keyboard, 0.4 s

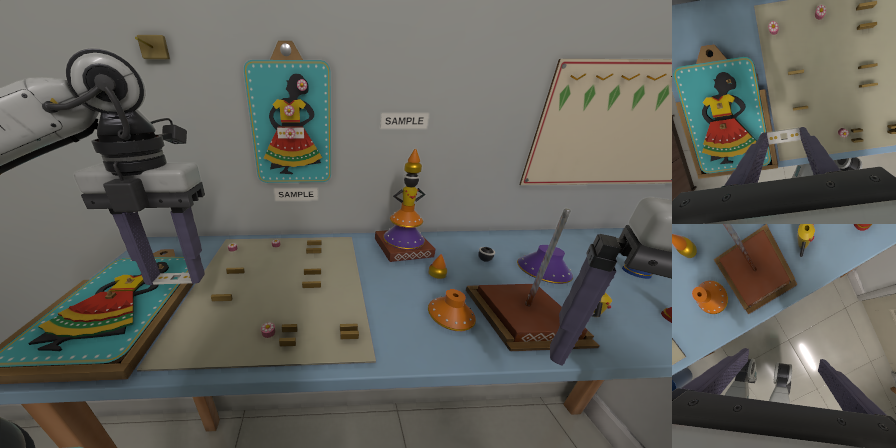R 294 240 152, 0 100 0, 81 0 -59, 128. L -250 247 332, 0 100 0, 100 0 4, 58. Base. Head 36 26. Camera 335, 0 44 90, 100 0 0

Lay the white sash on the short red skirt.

L> a80 f1 w11 x5
